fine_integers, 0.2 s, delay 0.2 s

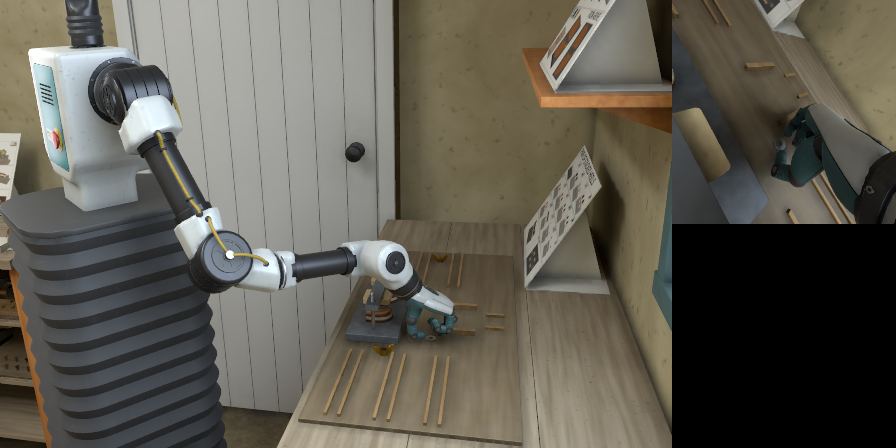R 447 -486 812, 0 0 -100, 94 -34 0, 13, tips 17 27 106, 17 67 108, 6 44 74, -10 41 65, -21 39 60. Base. Camera -416 -1361 1486, 55 77 -32, 80 -60 -4
44724,-48629,81201,-25678,-18085,26,1320,1733,2715,10648,1734,6716,10779,632,4354,7377,-951,4052,6528,-2137,3923,5959,0,0,0

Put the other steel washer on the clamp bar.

44618,-48461,83179,-25685,-18087,9,1379,1724,2699,10653,1720,6739,10763,572,4402,7368,-951,4054,6540,-2120,3928,5977,1,7,-4
